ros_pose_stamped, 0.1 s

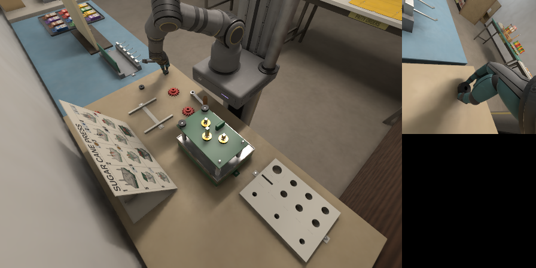R 168 -338 16, 0 0 -100, -82 -57 0, 15, tips 13 18 105, 13 55 105, 6 36 61. Base. Camera 654 456 718, -38 -40 -83, -71 70 -1
pose: {position: {x: 0.1684, y: -0.3376, z: 0.0159}, orientation: {x: 0.886, y: -0.464, z: -0.001, w: 0.000}}
gripper: {position: 0.0145}
thumb: {thumb_x: 0.0128, thumb_y: 0.0185, thumb_z: 0.1046}
index: {index_x: 0.0130, index_y: 0.0549, index_z: 0.1052}
middle: {middle_x: 0.0056, middle_y: 0.0363, middle_z: 0.0612}
base: {forward: 0.0000, left: 0.0000, turn_left: 0.000}

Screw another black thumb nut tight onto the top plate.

pose: {position: {x: 0.1684, y: -0.3377, z: 0.0159}, orientation: {x: 0.886, y: -0.465, z: -0.001, w: 0.001}}
gripper: {position: 0.0005}
thumb: {thumb_x: 0.0138, thumb_y: 0.0328, thumb_z: 0.1008}
index: {index_x: 0.0147, index_y: 0.0418, index_z: 0.1008}
middle: {middle_x: 0.0056, middle_y: 0.0363, middle_z: 0.0576}
base: {forward: 0.0000, left: 0.0001, turn_left: 0.000}
